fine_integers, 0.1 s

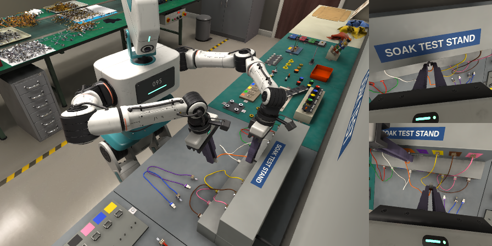R 484 -49 168, 14 27 -95, 15 -96 -25, 11. L 569 88 126, -1 -17 -99, 13 -98 17, 19. Base. Camera 806 -544 820, -52 56 -65, 72 69 2
48386,-4934,16809,-28661,-1861,-2329,1100,56902,8772,12604,29671,1860,-294,1918,0,0,0

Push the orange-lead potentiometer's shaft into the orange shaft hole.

48391,-4938,16806,-28659,-1861,-2326,1,57404,8842,12602,29615,1857,-382,978,-1,7,1
